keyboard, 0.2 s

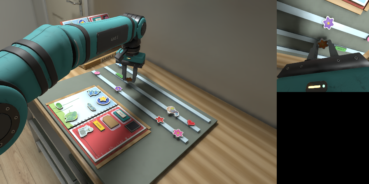R -3 434 696, 0 100 1, -96 0 28, 33. Camera 492, 5 59 81, 100 -9 0

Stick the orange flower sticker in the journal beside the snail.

> a31 r7 s26 x33
